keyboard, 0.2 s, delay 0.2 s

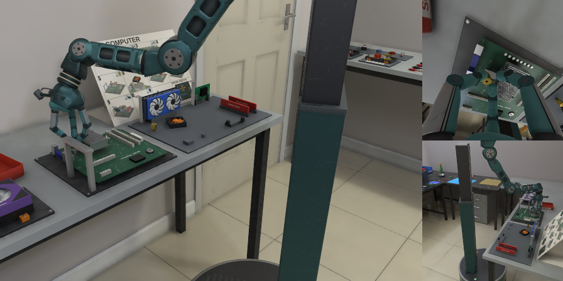R -385 511 1084, 3 100 4, 72 -5 69, 20, tips 0 -20 153, 14 8 152, -16 9 152. Base. Camera 579, 1 43 90, 100 -2 0

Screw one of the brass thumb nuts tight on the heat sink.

> a6 s15 z2 index 1 1 0 B 0 0 -0.1
